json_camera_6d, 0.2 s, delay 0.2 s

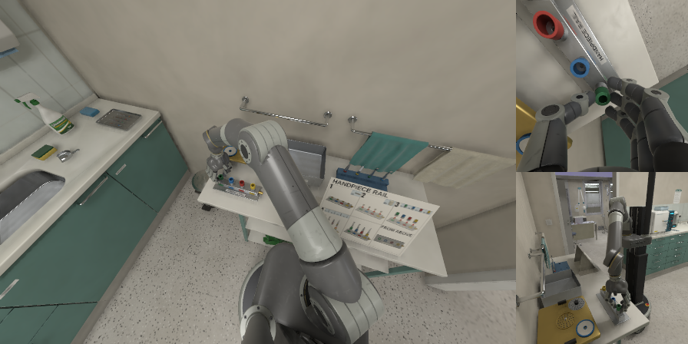R -210 21 975, -7 61 79, -80 43 -41, 22, tips 0 -23 175, 30 17 177, 0 23 179, -30 18 177. Base. Camera 904, 0 -57 -82
{"arm": {"position": [-0.210, 0.021, 0.975], "rotation": [0.595, 0.659, -0.460, -0.800, 0.434, -0.413], "gripper": 0.022, "thumb": [0.000, -0.023, 0.175], "index": [0.030, 0.017, 0.177], "middle": [0.000, 0.023, 0.179], "ring": [-0.030, 0.018, 0.177]}, "base": [0.000, 0.000, 0.000]}

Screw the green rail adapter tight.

{"arm": {"position": [-0.209, 0.023, 0.973], "rotation": [-0.227, 0.801, -0.554, -0.970, -0.237, 0.055], "gripper": 0.008, "thumb": [0.000, -0.016, 0.173], "index": [0.030, 0.016, 0.176], "middle": [0.000, 0.015, 0.176], "ring": [-0.030, 0.017, 0.177]}, "base": [0.000, 0.000, 0.000]}
